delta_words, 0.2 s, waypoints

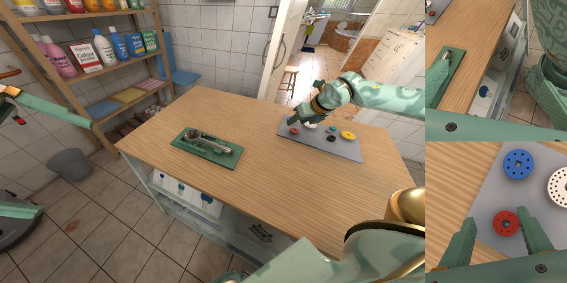R 350 363 476, -5 88 47, 99 -1 14, 50. L -205 152 113, 80 60 6, -23 40 -89, 110. Base. Camera 431, 0 71 70, 100 0 0

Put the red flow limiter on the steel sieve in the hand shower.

R right 8 down 15 away 1 tipaway 1 cw 2 L right 0 B500500500
